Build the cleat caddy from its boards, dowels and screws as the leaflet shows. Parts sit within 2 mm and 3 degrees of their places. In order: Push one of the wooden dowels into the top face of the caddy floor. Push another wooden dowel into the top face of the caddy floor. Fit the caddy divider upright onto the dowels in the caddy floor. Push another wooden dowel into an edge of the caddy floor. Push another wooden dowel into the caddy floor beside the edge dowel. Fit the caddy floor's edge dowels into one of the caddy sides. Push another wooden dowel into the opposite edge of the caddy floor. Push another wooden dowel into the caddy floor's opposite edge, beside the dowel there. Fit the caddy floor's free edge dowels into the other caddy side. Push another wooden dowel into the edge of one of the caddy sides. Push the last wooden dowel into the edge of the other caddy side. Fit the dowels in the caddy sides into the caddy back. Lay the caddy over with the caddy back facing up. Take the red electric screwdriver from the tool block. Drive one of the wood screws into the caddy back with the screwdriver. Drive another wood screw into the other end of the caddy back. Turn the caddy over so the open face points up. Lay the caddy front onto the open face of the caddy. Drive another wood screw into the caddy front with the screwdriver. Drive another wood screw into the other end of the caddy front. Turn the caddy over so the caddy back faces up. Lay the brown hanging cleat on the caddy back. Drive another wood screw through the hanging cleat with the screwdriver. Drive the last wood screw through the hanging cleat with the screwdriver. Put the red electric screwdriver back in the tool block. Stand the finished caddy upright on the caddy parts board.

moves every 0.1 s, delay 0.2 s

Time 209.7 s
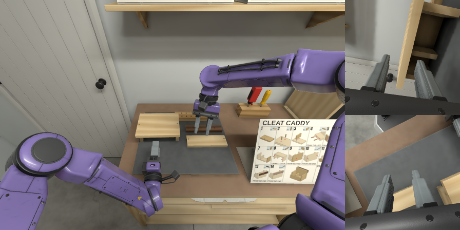C543 R531612341491594467403499526034e581527297 L483633342501497600500600503044e428570290 E485543

B500500525
L498500500 B500500533
R498500500 B500500540
B500500546
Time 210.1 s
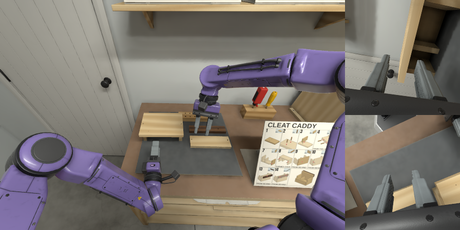C543 R531612342491594467403499526034e580527298 L483633342501497600500600503044e427570289 E485543

L499500499 B500500552
B500500558
R499499500 B500500564
B500500569
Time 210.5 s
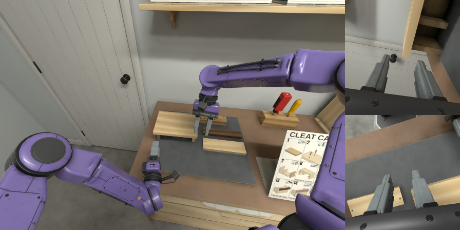C543 R530612342491594467403499526034e579527299 L482633342501497600500600503044e427570288 E485543

B500500573
R499500500 B500500577
B500500581
B500500584
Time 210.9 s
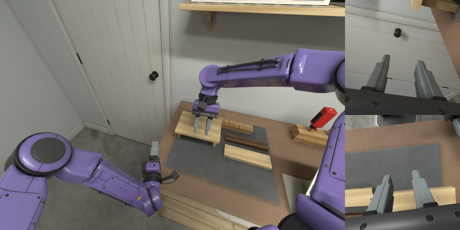C543 R530612342491594467403499526034e578527300 L482633341501497600500600503044e426570288 E485543

L499500500 B500500586
B500500587
L499499499 B500500588
B500500588
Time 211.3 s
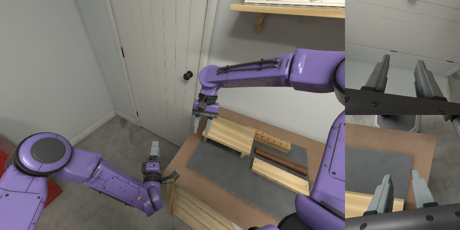C543 R530612342491594467403500526034e581527297 L482633341501498600500600502044e428570290 E485543

B500500587
B500500586
L500500500 B500500585
B500500583
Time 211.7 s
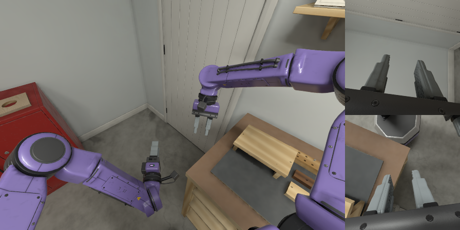C543 R530612342491594467403500526034e578527300 L482633341501497600500600503044e426569287 E485543

B500500579
B500500575
B500500570
B500500566
